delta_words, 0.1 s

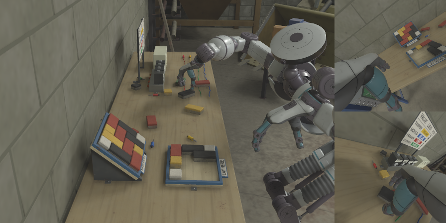R 119 829 2101, 0 100 0, -66 0 75, 66, tips 21 15 153, 30 101 154, 6 101 154. L 362 623 1063, 0 100 0, 100 0 1, 119, tips 21 14 152, 30 -130 154, 6 -130 154. Base. Camera 914, 0 43 90, 100 0 0

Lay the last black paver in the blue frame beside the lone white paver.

R left 3 down 8 away 27 cw 2 open 1t500500500i500500500m500500500 L right 0 tipaway 0 B500500500
